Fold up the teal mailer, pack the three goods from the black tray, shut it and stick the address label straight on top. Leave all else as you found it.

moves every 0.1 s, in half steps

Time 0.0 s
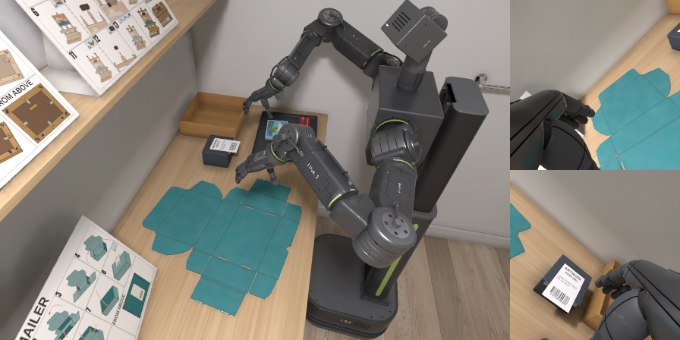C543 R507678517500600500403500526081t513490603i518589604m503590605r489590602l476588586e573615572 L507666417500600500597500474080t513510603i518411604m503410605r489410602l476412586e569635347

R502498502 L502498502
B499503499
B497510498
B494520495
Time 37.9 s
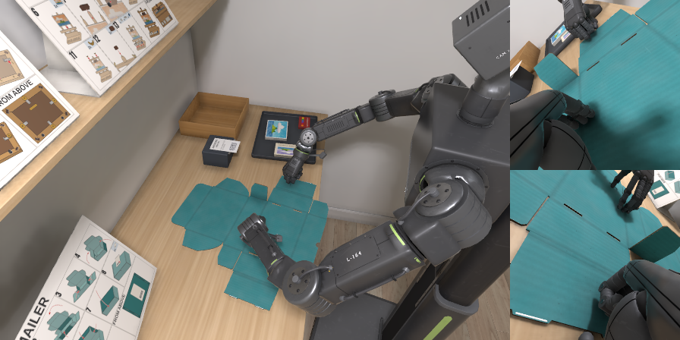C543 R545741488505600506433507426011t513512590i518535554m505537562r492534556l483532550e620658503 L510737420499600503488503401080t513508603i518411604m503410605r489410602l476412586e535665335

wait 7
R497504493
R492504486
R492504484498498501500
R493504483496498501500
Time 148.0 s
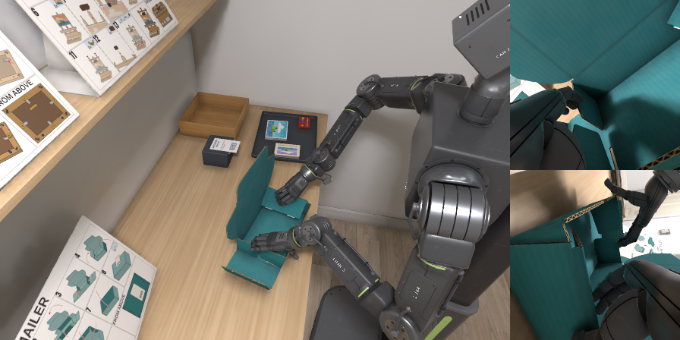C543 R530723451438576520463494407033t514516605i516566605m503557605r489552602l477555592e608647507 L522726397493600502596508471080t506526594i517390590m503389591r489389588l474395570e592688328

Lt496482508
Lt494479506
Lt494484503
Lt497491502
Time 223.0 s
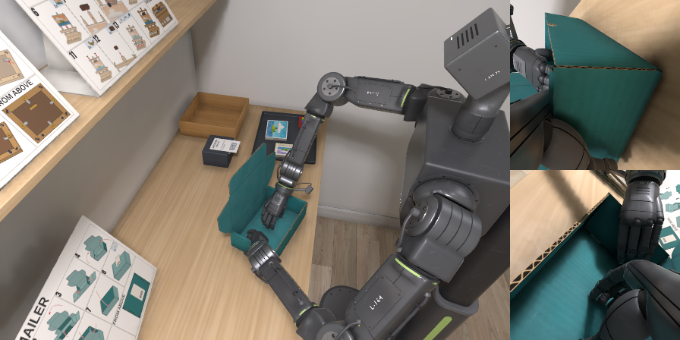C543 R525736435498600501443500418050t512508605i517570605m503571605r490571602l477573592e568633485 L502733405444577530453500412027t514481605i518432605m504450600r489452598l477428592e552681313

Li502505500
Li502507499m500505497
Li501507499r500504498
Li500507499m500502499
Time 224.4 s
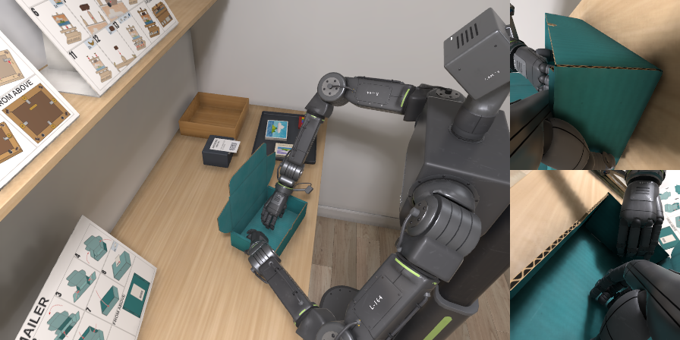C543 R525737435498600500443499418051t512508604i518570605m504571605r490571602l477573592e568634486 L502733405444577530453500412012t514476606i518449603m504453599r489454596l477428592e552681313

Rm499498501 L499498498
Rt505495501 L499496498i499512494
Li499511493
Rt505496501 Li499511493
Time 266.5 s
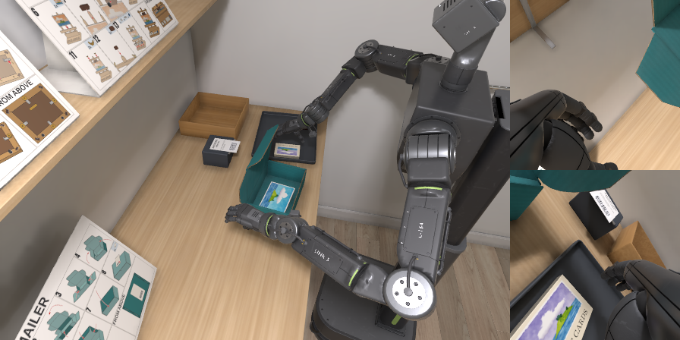C543 R541723533500598521401497514081t513478596i517601597m503601598r489602595l476598577e616639559 L495695403456585529571553454036t513485604i518436606m504437605r489436602l477434592e584658328

hold
R500530500t500497498i500503498m500503498r500503498l500502498e487514490
R502558499t500493495i500508494m500508494r500508494l499505494e485530485
R503570501i500508494e483538481
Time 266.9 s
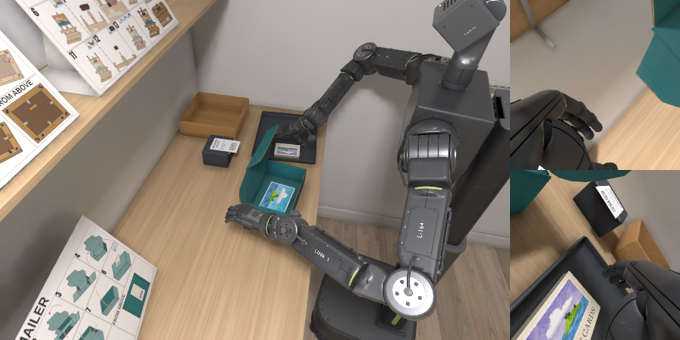C543 R541729533500598521401497515081t513473593i518605594m503606595r489606592l476601574e614641558 L495695403456585529571553454036t513485604i518436606m504437605r489436602l477434592e584658329

R504564500l499504495
R503548501t500498498i500502498
R502532499l500501500
R502520499t500499499
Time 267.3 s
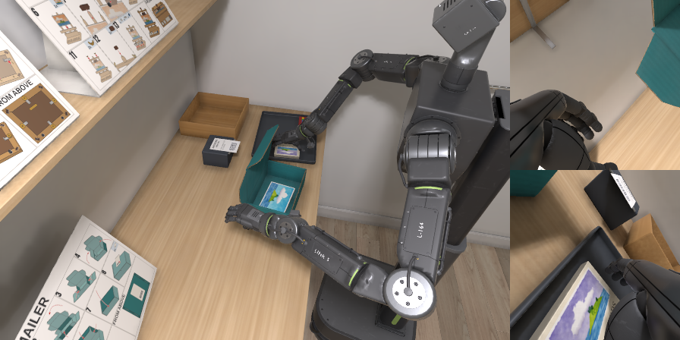C543 R541737533500598521401497514081t512470591i518609591m503609592r489609589l474604571e613646555 L495695403456585529571553454036t513485604i518436606m504437605r489436602l477434592e584658328

R502512499l500501500
R502506499
hold
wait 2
Rt500505504i500494504m500494504r500495504l501497503
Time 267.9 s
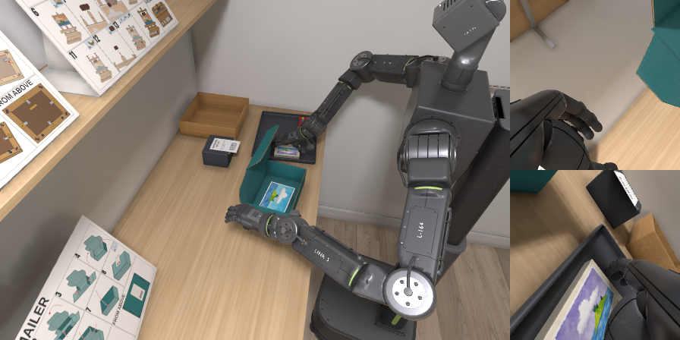C543 R541738533499598521401496514081t513470590i518609591m503609592r489609589l474605570e613648555 L495695403456585529571553454036t513485604i518436606m504437605r489436602l477434592e584658328

hold
Ri500495504m500495504r500495504l501498503
Rt500498498i500496503m500495504r500495504l500499502
R503500501i500496503m500495503r500495504l501499502
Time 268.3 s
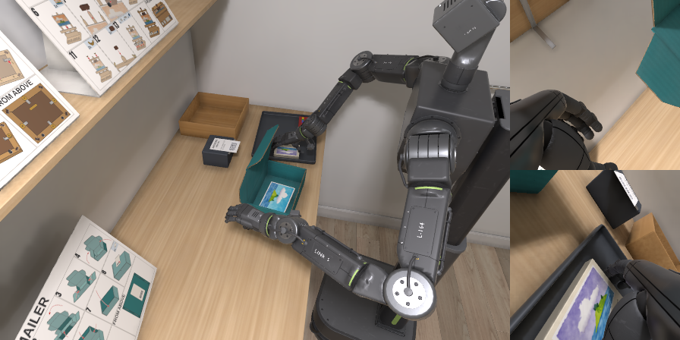C543 R541738533500598521401496514081t512473593i518603595m503603597r489604594l475602573e613648555 L495695403456585529571553454036t513485604i518436606m504437605r489436602l477434592e584658329

Ri500495503m500495503r500495504l501496504
Ri500501499m500495503r500494504l501495505
Rm500496503r500494504
Rm500496503r500493504l500496504
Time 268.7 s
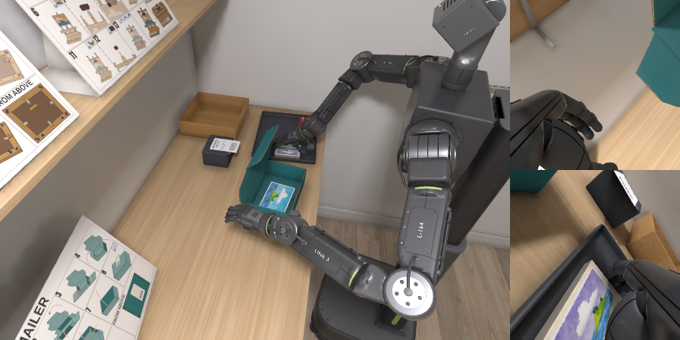C543 R541738533499598521401496514081t512470590i518602596m503598601r489598598l476598578e613648555 L494695403456585529571553454036t513485604i518436606m504437605r489436602l477434592e584658328

Rt500503503i500499501m500499500r500497501l500495504
Rt500513508i500492504m500497500r500499500
Rt501522512i500487506m500493501
Rt501524511i500486505m500491501r501495502
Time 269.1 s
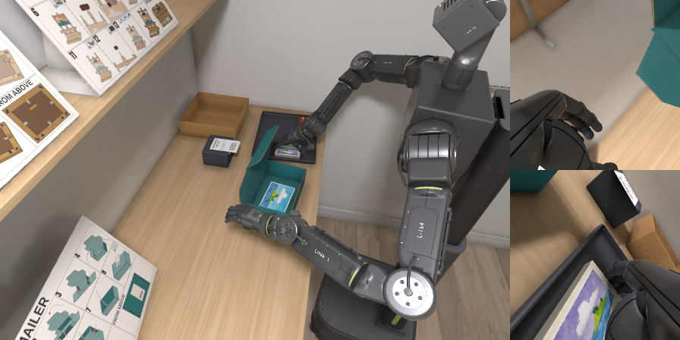C543 R541738533500598521401497514081t513476596i518599598m503597601r489598599l476593582e613648555 L495695403456585529571553454036t513485604i518436606m504437605r489436602l477434592e584658329

Rt500521509i500484506m500485504r501489503l500499501
Rt500523508i500483506m500483504l500496503
Rt499522507r501489503
Rt499522507m501485503r500491503
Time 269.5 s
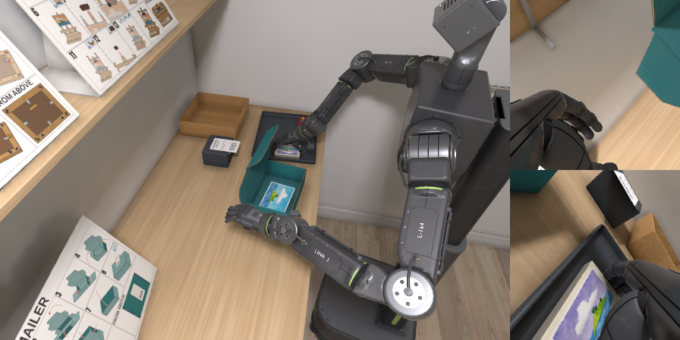C543 R541738533500598521401497514081t513478598i518597599m503596602r489596599l476590584e613647555 L495695403456585529571553454036t513485604i518436606m504437605r489436602l477434592e584658329

Rt498521506
hold
R502496499t497519506m501484503r501489503
R500488500
R500472500
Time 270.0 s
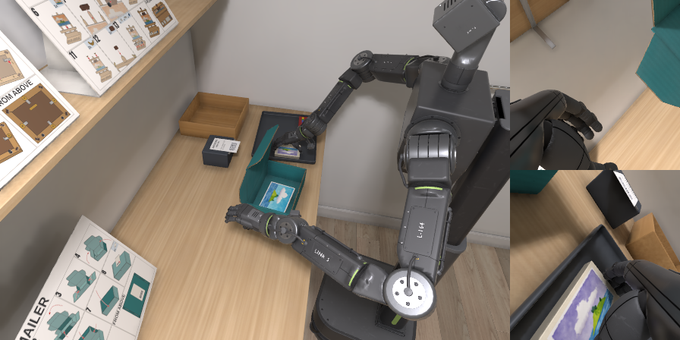C543 R541737533500598521401497514081t514479598i518597599m503596602r489596599l476589585e613647555 L494695403456585529571553454036t513485604i518436606m504437605r489436602l477434592e584658329

R502456499t495517505i500484505
R503438501e507460517
R504420498t494516505r501489503e510450520
R506398498e516438524
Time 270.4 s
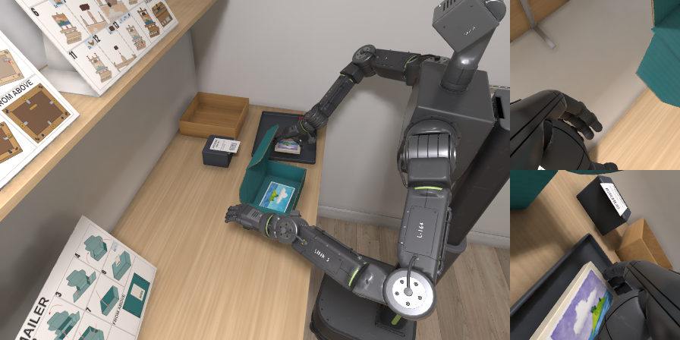C543 R541728533499598521401496514081t514479598i518597599m503596603r489595599l476589585e614641558 L495695403456585529571553454036t513485604i518436606m504437605r489436602l477434592e584658328

R514386492500498500500e526434526
R531406470500488500500e529446523
R544438445500476500500m501484503r501488504
R538470425500466500500
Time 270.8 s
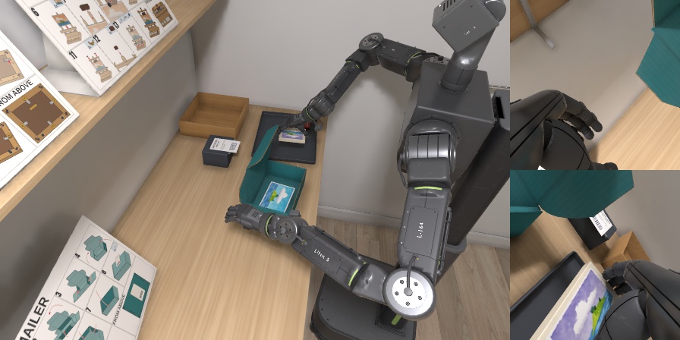C543 R545712529498598521400496509081t514479598i518597599m503596603r489595599l476589585e619632562 L495695403456585529571553454036t513485604i518436606m504437605r489436602l477434592e584658328

R522488417499458498500i499484505r501487504
R506496415499454498500m501483502r501485504
R497498415499452498500
R493498416500452500500e457492481
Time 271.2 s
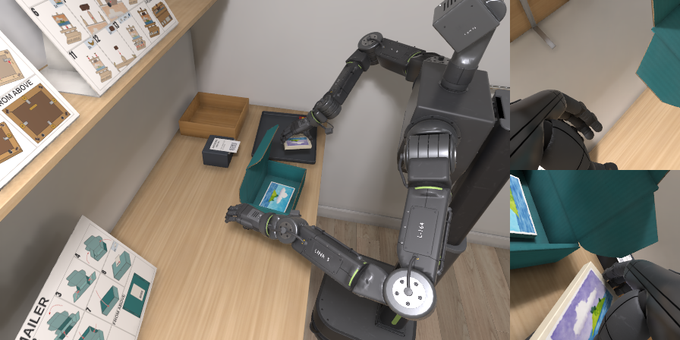C543 R547711515493598520402497483081t514478598i518596599m503595603r489595600l476589585e617632561 L494695403456585529571553454036t513485604i518436606m504437605r489436602l477434592e584658329

R491498417498452501500e454490478
R489500418498452501500e450492473
R488500418498454501500t494516505i500484505r501484504e449492471
R486500419500454500500
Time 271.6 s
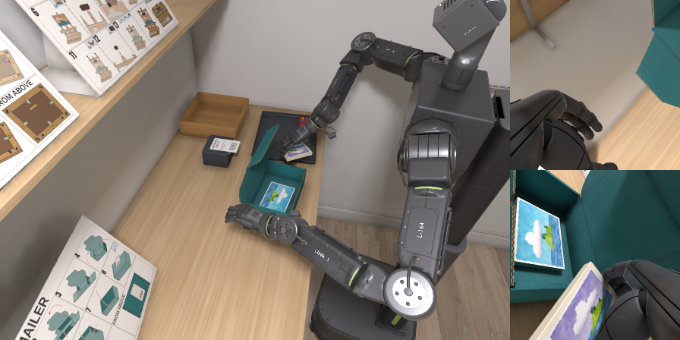C543 R544711500488598517410496456081t514478598i518596599m503595603r489594600l476589585e608631557 L495695403456585529571553454036t513485604i518436606m504437605r489436602l477434592e584658329

R485502422500454500500
R483502423500452500500
R480502422498452501500
R480502422498452501500
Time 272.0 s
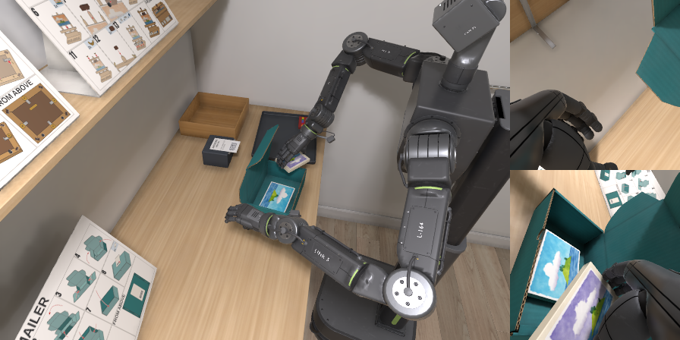C543 R541711487484598513426497433081t515478598i518596599m503595603r489594600l476589585e598628550 L494695403456585529571553454036t513485604i518436606m504437605r489436602l477434592e584658329

R478504422498452501500
R478502422500454500500
R477502425500454500500
R477502425500454500500t493517505i500485505m501484503
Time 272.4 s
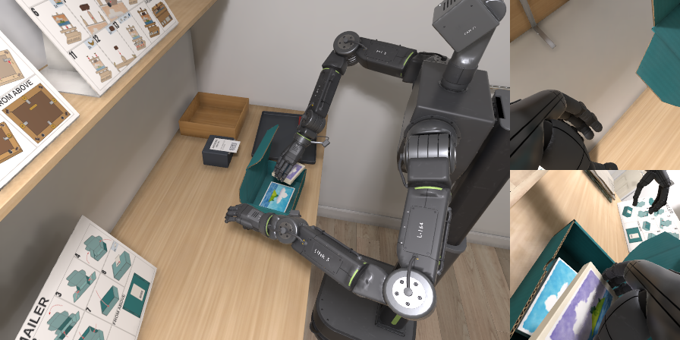C543 R536712473481598508448497415081t515478598i518596599m503595603r489594600l476589585e587623539 L494695403456585529571553454036t513485604i518436606m504437605r489436602l477434592e584658329

R479502429498456501500
R485500450498468501500
hold
hold
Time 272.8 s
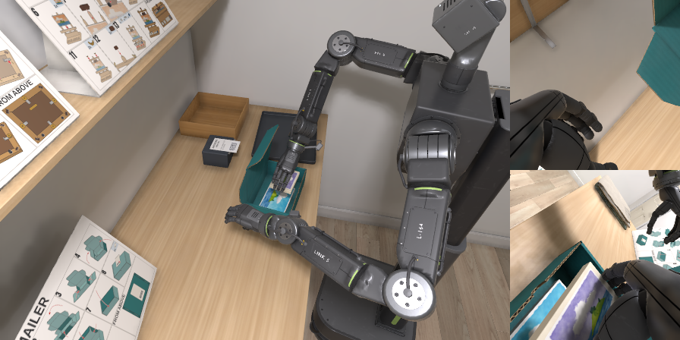C543 R533713463480598503467496406081t514478598i518596600m503595603r489594600l476589585e579617526 L494695403456585529571553454036t513485604i518436606m504437605r489436602l477434592e584658329

hold
hold
hold
R498524501
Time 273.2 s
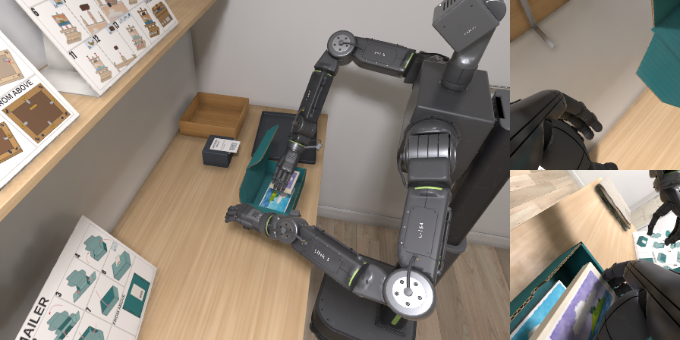C543 R533713463480598503467496406081t514478598i518596600m503595603r489594600l476589585e578617526 L494695403456585529571553454036t513485604i518436606m504437605r489436602l477434592e584658329

R493548503
R488566507
R487568510
R487568510
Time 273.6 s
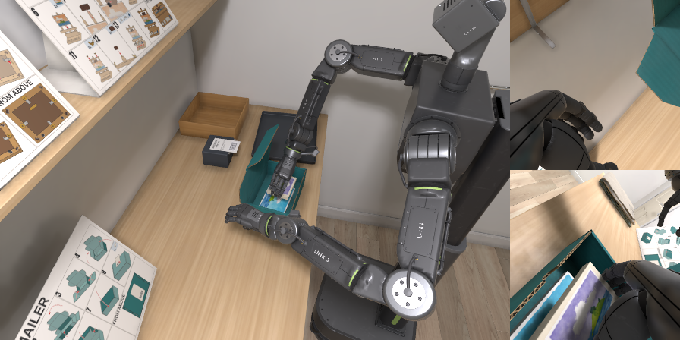C543 R531722464480598503467496406081t514478598i518596600m503595603r489594600l476589585e577625524 L494695403456585529571553454036t513485604i518436606m504437605r489436602l477434592e584658329

R489566509
R493554505
R499540503t493517505m502483502r502485504
R501524502
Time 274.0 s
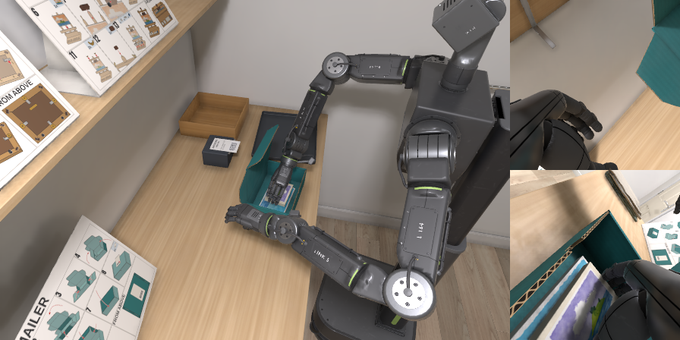C543 R529733465480598503467496406081t514478598i518596600m504595603r490594600l476589585e577634521 L494695403456585529571553454036t513485604i518436606m504437605r489436602l477434592e584658329

R503512501
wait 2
R503502501t499514506i500488504m500487502r500488503
Rt498504502i500496502m500496501r500496501
Rt500500499i500501500m500501500r500501500l500501500
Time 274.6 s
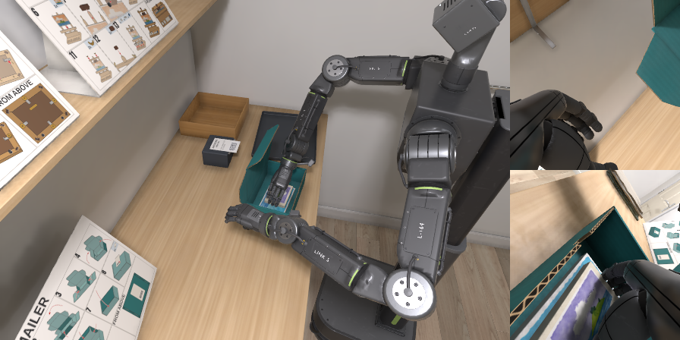C543 R529734465480598503467496406081t514476597i518596600m504595603r490595600l476589585e577635521 L495695403456585529571553454036t513485604i518436606m504437605r489436602l477434592e584658329

Rt499500500i500502499m500502499r500502499l500501499
Rt499499499i500501499m500501499r500501499l500503498
R502500499t499498499i500501499m500501499r500501499l500505496
Rt499496496i500504496m500505495r501505496
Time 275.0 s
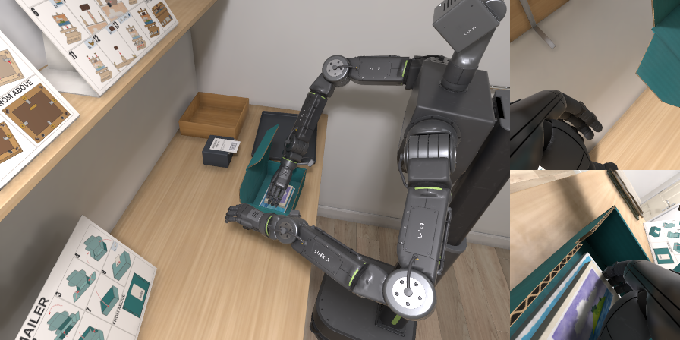C543 R529734465480598503467496406081t514475596i518600598m504599602r490598599l477590584e577635521 L494695403456585529571553454036t513485604i518436606m504437605r489436602l477434592e584658329

Ri500506495m500506494r501506495l500508494
Rt497498497m500506494r500506494
Rt496501499i500501499m500503497r499504497
Rt499502500i499498501r499501499
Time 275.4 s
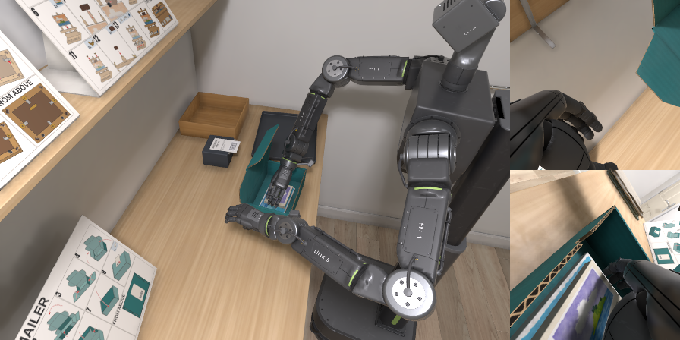C543 R529735465480598503467496406081t511472592i518606593m504605596r490604593l477597579e577636521 L494695403456585529571553454036t513485604i518436606m504437605r489436602l477434592e584658329

Rt501502501i499498502m500499500l499503497
R503496501m500499501l499503497
R503488501l499503497
R503472501t501501501l499503497
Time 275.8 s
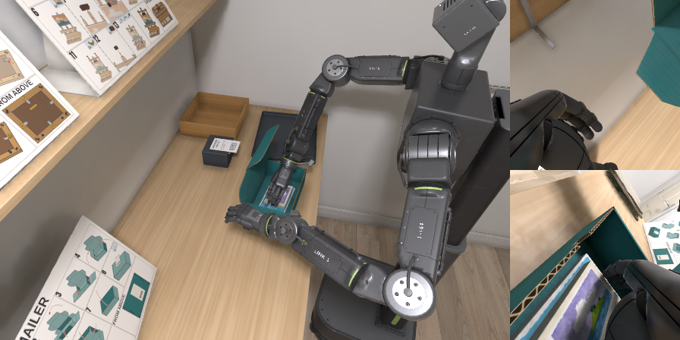C543 R529733465480598503467496406081t512474593i517604595m504604596r489604593l476598578e577635521 L494695403456585529571553454036t513485604i518436606m504437605r489436602l477434592e584658329

R503442501t501501501
R506416500
R520408496
R536414498500502500500
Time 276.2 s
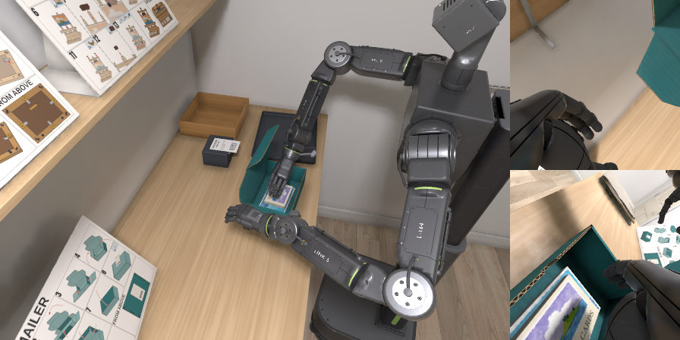C543 R530720464479598503467496406081t513475594i517604595m504604596r489604593l476600576e577625524 L494695403456585529571553454036t513485604i518436606m504437605r489436602l477434592e584658329

R544436532500514500500
R546458574500526500500
R543476608499536498500e574502604
R544484620499538498500e584502602
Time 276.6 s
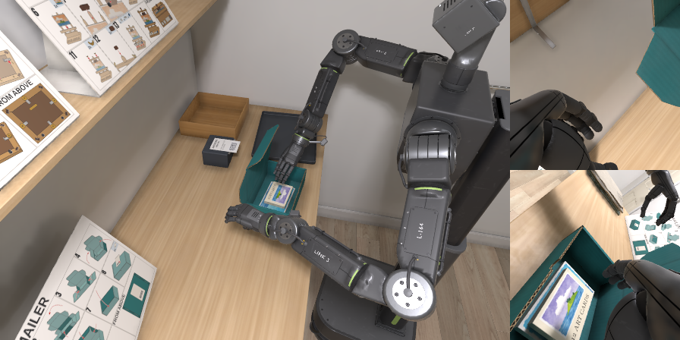C543 R537713477480598506453496412081t513475594i517604595m504604596r489604593l476600576e586621538 L495695403456585529571553454036t513485604i518436606m504437605r489436602l477434592e584658329

R541486624499540498500
R540486622500540500500
R538490623502540499500
R535492624502540499500
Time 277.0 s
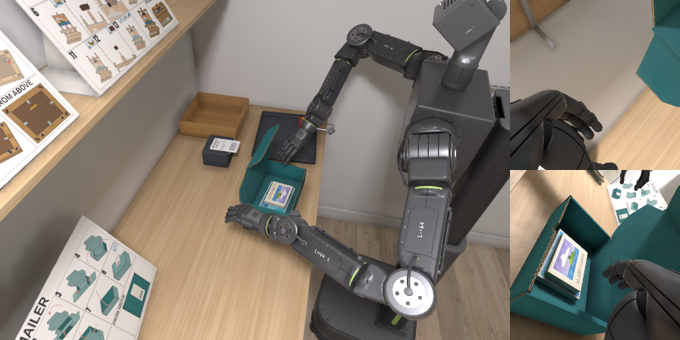C543 R544711498482598511433496426081t513475594i517604595m504604596r489604593l476600576e603622554 L495695403456585529571553454036t513485604i518436606m504437605r489436602l477434592e584658329

R531496626500540500500
R527496627500540500500e595510547
R527498627500540500500e599518541
R529500627502540499500e598524533
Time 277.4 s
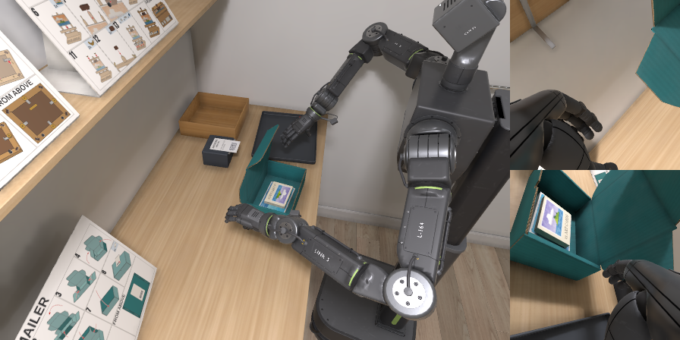C543 R549710520485598514418496443081t513475594i517604595m504604596r489604593l476600576e620624563 L495695403456585529571553454036t513485604i518436606m504437605r489436602l477434592e584658329

R529502627502540499500e593522526
R531502626502540499500
R532502628500540500500
R531500626500540500500
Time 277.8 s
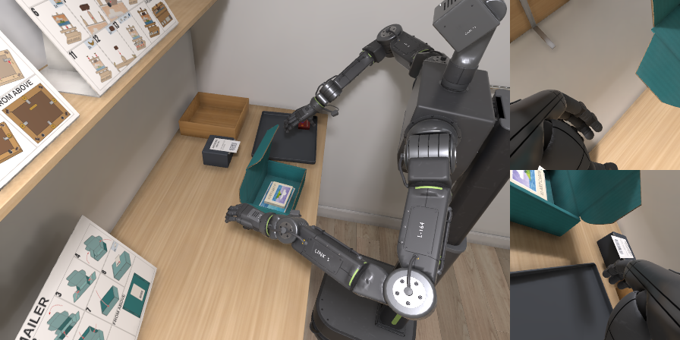C543 R554711542489598517407496465081t513475594i517604595m504604596r489604593l476600576e636627566 L495695403456585529571553454036t513485604i518436606m504437605r489436602l477434592e584658329

R531502626500540500500
R533502625502540499500
R533502625502540499500
R533504625502542499500
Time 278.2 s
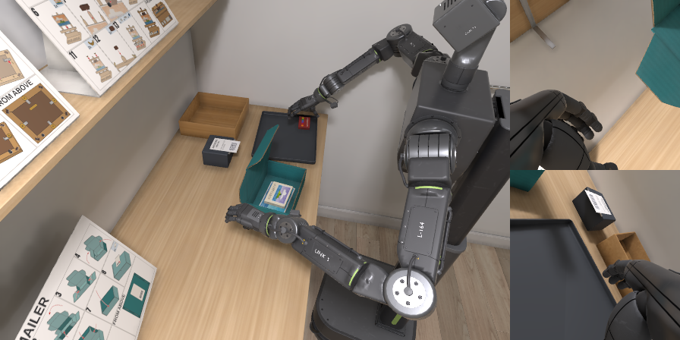C543 R560711563494598519401496488081t513475594i517604595m504604596r489604593l476600576e645627567 L495695403456585529571553454036t513485604i518436606m504437605r489436602l477434592e584658329

R533508625502542499500
R533516621503540501500
R528540603501532502500
R522560579501526502500
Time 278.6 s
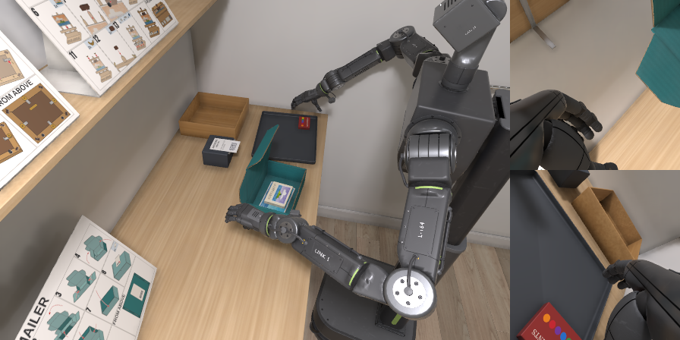C543 R565716583498598520401496510081t513475594i517604595m504604596r489604593l476600576e649628567 L495695403456585529571553454036t513485604i518436606m504437605r489436602l477434592e584658329

R513552547
R506530519502508499500
R502508506502502499500
hold
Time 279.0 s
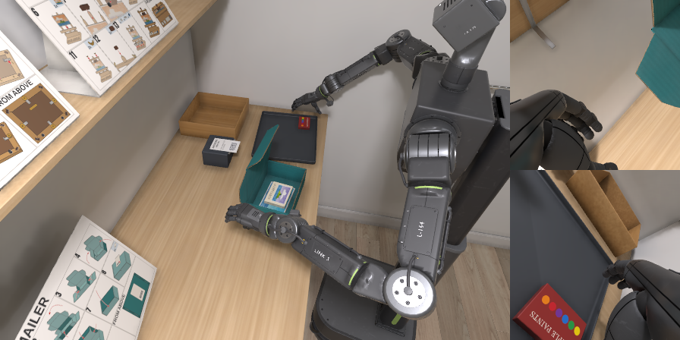C543 R566721587500598520401496515081t513475594i517604595m504604596r489604593l476600576e646632567 L495695403456585529571553454036t513485604i518436606m504437605r489436602l477434592e584658329

hold
R501498497
hold
R501500497t500501501i500497502m500497502r500497502l500497503
R502506499t500506504i500491506m500492506r500492506l500492507
R502514499t500511507i500488508m500488508r500488508l500489509
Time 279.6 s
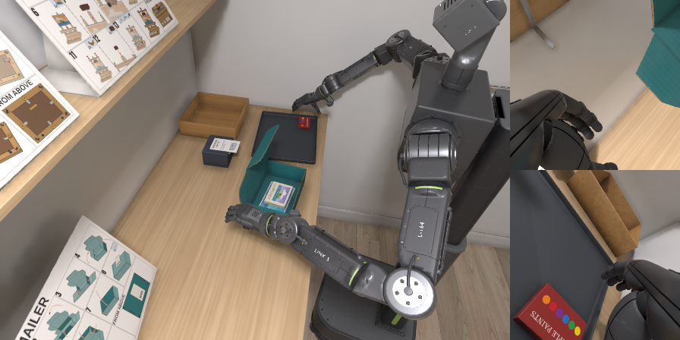C543 R566722587500598521401496515081t513478596i517599599m504599600r489600597l476595581e646632567 L495695403456585529571553454036t513485604i518436606m504437605r489436602l477434592e584658329

R502520499t500511507i500488508m500488507r500488507l501489508
R502522499i500487506m500487504r500487504
R502522499t500504502i500492503m500494501r500494502l500495503
R502522499t500507502i500495501m500496500r500496500l500497502
